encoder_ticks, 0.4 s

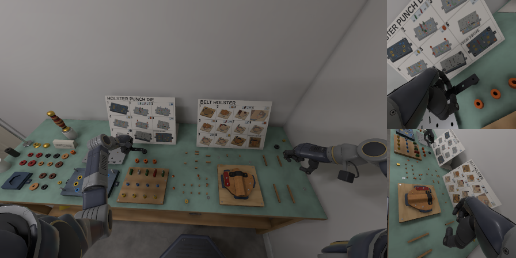R joints 93 79 -98 92 109 -58 -56, 415 -393 231, 0 0 -100, 70 71 0, 20, tips 17 22 107, 17 71 108, 6 43 74, -9 40 66, -21 39 59. L joints 43 29 -23 62 30 -56 -30, 564 395 69, 0 -2 -100, -100 3 0, 6, tips 19 -31 106, 18 -61 108, 7 -44 68, -10 -41 60, -21 -40 55. Torso joints 729. Base. Head 3 48. Camera 111 2 769, 67 4 -74, 5 -100 0
3105,2947,931,3090,3286,1390,1413,20,17,22,107,17,71,108,6,43,74,-9,40,66,-21,39,59,2540,2382,1782,2755,2384,1406,1712,6,19,-31,106,18,-61,108,7,-44,68,-10,-41,60,-21,-40,55,729,0,0,2048,2082,2594

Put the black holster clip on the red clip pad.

3107,2946,931,3089,3287,1388,1409,20,17,22,107,17,71,108,6,44,74,-10,41,66,-21,39,59,2539,2374,1778,2769,2386,1398,1706,3,18,-32,105,19,-57,106,7,-44,68,-10,-41,60,-21,-40,54,729,0,0,2048,2083,2594
